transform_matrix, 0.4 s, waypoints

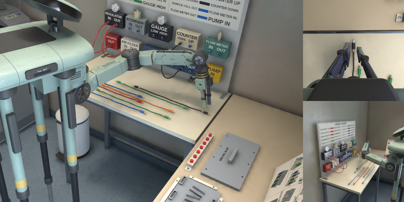R 789 -355 69, 7 -28 -96, -97 -25 0, 20. Base. Camera -470 -1130 984, 62 57 -54, 71 -70 8
matrix: 0.242 -0.967 0.074 0.789 -0.925 -0.254 -0.282 -0.355 0.292 0.000 -0.956 0.069; gripper: 0.020
base: 0.000 0.000 0.000

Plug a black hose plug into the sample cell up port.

matrix: 0.243 -0.967 0.074 0.791 -0.925 -0.254 -0.282 -0.360 0.292 0.000 -0.957 0.023
